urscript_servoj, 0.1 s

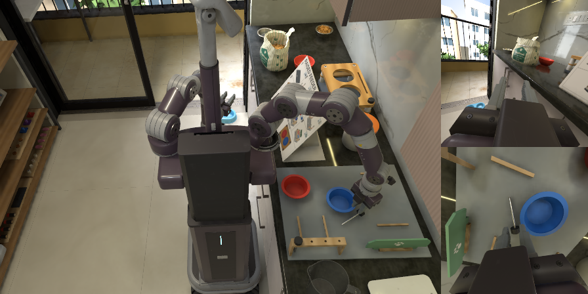R joints 125 32 27 87 0 33 116, -180 -528 91, 1 1 -100, 88 47 1, 22. L joints -30 68 38 78 0 -94 0, 521 -77 52, 87 -50 1, -50 -87 0, 36. Torso joints 766. Base. Camera -829 -28 1260, 64 1 -77, -4 -100 -4
servoj([2.1895, 0.5656, 0.4748, 1.5255, 0.0061, 0.5837, 2.0300]) # right
rq_move(194) # right
servoj([-0.5214, 1.1878, 0.6547, 1.3610, 0.0033, -1.6402, -0.0028]) # left
rq_move(158) # left
set_torso([0.766])
set_base([0.000, 0.000, 0.0000])

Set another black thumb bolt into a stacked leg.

servoj([2.2092, 0.6214, 0.4698, 1.4729, 0.0062, 0.5657, 2.0483]) # right
servoj([-0.5204, 1.1883, 0.6548, 1.3606, 0.0027, -1.6406, -0.0023]) # left
